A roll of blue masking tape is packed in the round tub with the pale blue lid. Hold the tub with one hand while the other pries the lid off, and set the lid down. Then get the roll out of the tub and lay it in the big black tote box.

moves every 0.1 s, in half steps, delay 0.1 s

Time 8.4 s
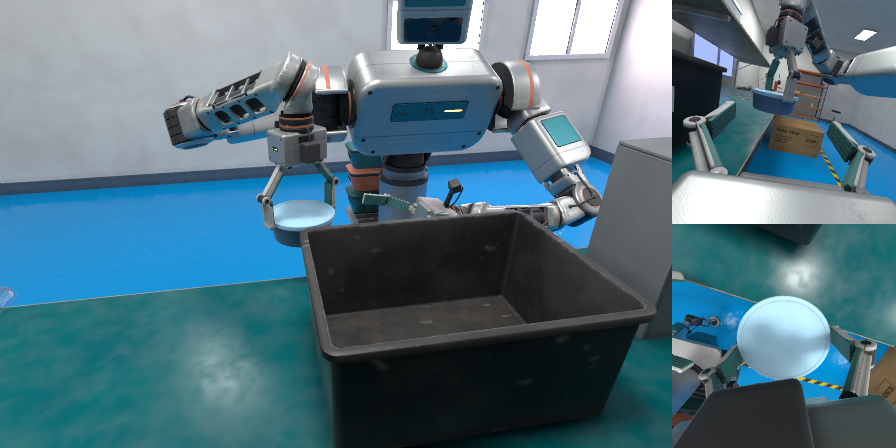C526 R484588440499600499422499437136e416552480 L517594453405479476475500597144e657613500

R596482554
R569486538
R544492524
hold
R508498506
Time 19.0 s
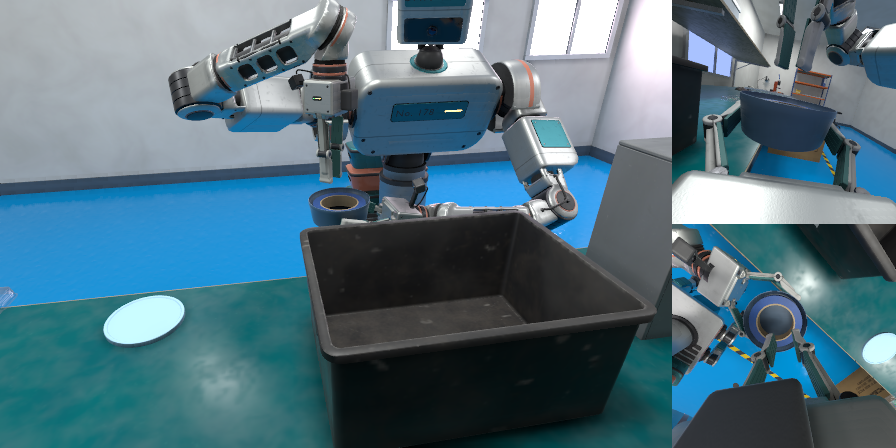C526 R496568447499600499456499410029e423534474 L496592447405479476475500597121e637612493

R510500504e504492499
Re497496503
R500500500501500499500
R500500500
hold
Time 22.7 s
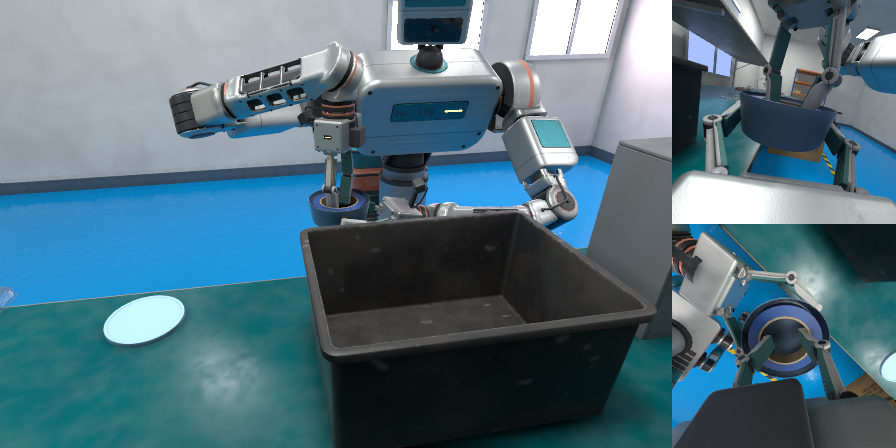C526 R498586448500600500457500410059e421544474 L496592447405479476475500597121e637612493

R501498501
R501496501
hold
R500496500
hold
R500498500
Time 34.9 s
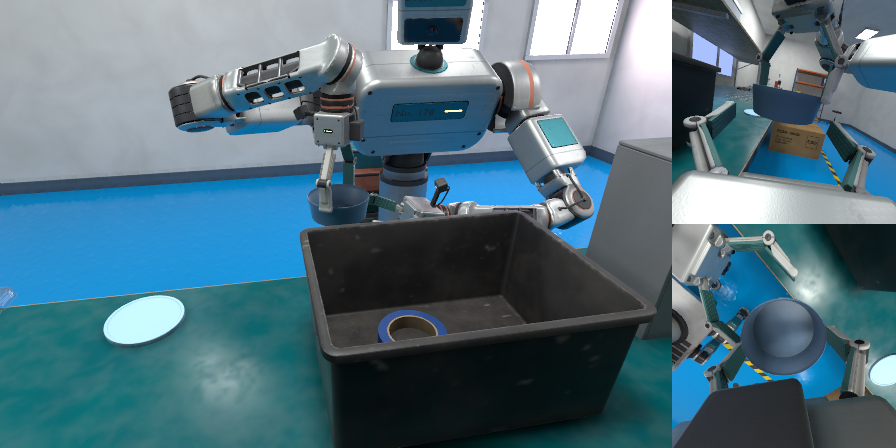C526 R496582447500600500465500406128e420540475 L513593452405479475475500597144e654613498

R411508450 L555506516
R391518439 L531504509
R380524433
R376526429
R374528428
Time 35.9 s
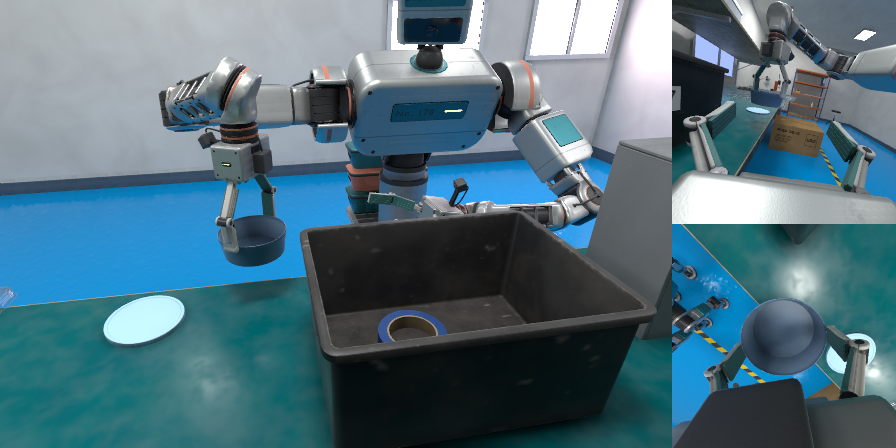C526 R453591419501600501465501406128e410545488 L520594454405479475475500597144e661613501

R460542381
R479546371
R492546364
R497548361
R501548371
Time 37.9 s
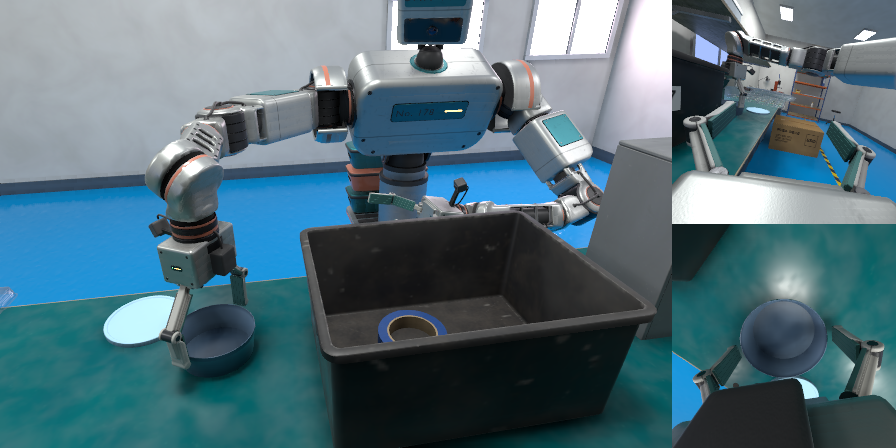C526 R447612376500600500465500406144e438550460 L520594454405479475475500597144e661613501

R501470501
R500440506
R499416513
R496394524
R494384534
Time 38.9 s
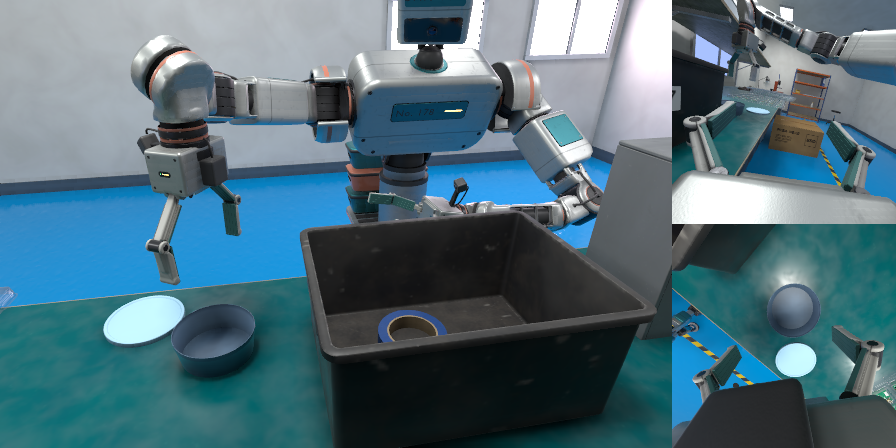C526 R446579385500600499465499406144e432534467 L520594454405479476475500597144e661613501

hold
hold
hold
hold
hold
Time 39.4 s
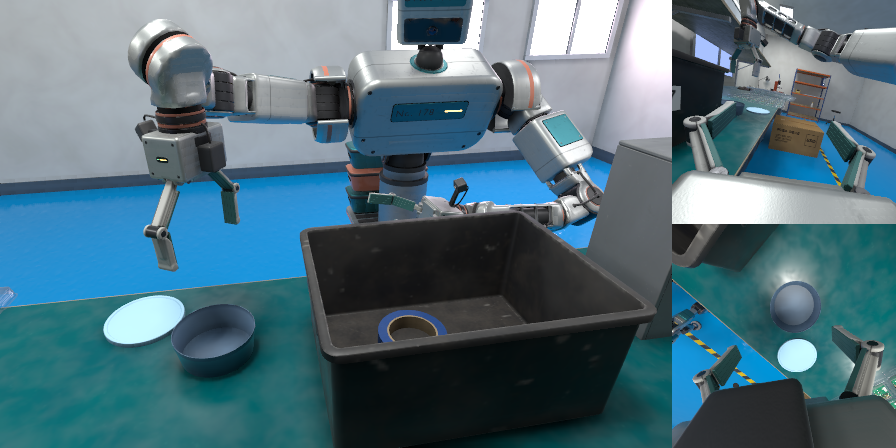C526 R446577386500600500465500406144e432533467 L520594454405479476475500597144e661613501

R500500500
hold
hold
hold
hold
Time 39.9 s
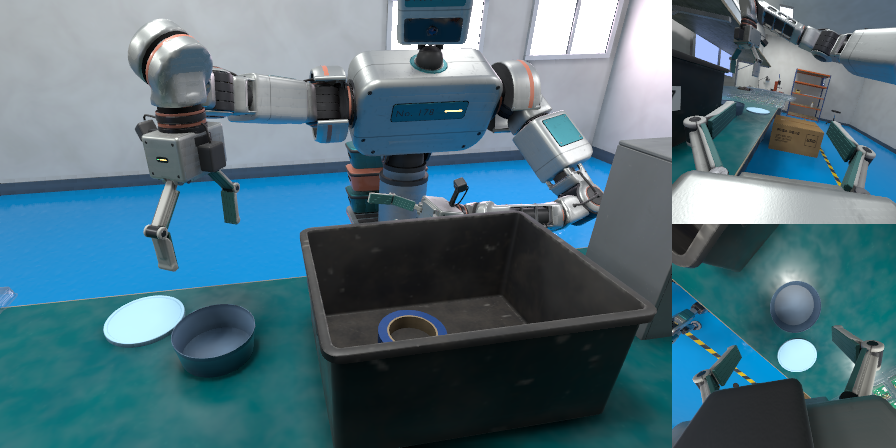C526 R446577386500600500465500406144e432532467 L520594454405479476475500597144e661613501

done
